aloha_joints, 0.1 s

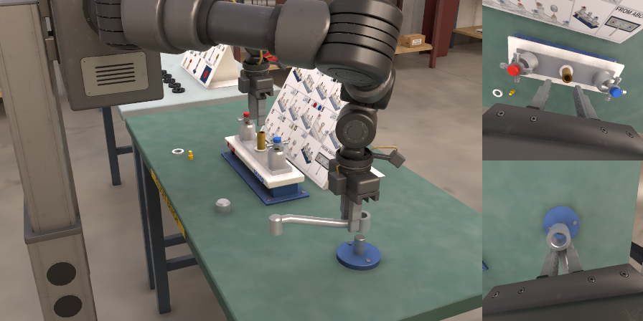R joints 90 52 -121 109 -60 -10 -36, 440 -377 949, 0 0 -100, 1 -100 0, 16. L joints 95 9 -111 112 -69 -3 13, 425 69 1023, 1 0 -100, 1 -100 0, 43. Torso joints 885. Base. Camera -69 -1150 1505, 31 85 -42, 94 -35 -2
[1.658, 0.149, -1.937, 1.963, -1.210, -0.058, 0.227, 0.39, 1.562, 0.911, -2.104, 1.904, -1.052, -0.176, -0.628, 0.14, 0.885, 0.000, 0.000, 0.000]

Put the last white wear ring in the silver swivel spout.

[1.676, 0.249, -1.937, 2.151, -1.229, -0.101, 0.304, 0.51, 1.642, 0.885, -2.066, 2.001, -1.150, -0.136, -0.501, 0.00, 0.885, 0.000, 0.000, 0.000]
